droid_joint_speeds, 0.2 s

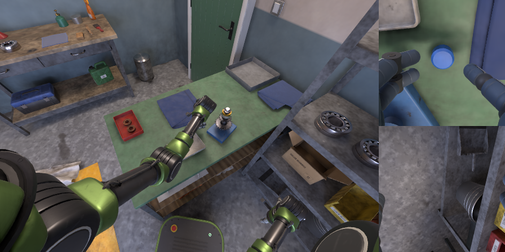R joints 41 -20 105 0 -100 0, 288 -399 722, 32 -27 -91, 68 -60 42, 126, tips 0 -75 146, 12 74 147, -12 74 147. L joints -21 35 61 -31 -70 -126, 694 41 874, 0 0 -100, 88 47 0, 49, tips 0 33 145, 12 -32 146, -12 -33 146. Torso joints 646. Base. Camera 106 10 1642, 58 9 -81, 15 -99 0

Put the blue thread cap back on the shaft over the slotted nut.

[0.00, 0.00, 0.00, 0.00, 0.00, 0.00, 0.00, 0.000, 0.000, 0.000, 0.000, 0.000, 0.000, 0.000, 0.000, 0.000, 0.00, 0.01, -0.14, -0.03, 0.11, 0.08, 0.66, 0.000, -0.010, -0.003, 0.000, 0.007, 0.000, 0.000, 0.009, 0.000, 0.000, 0.000, 0.000, 0.00]
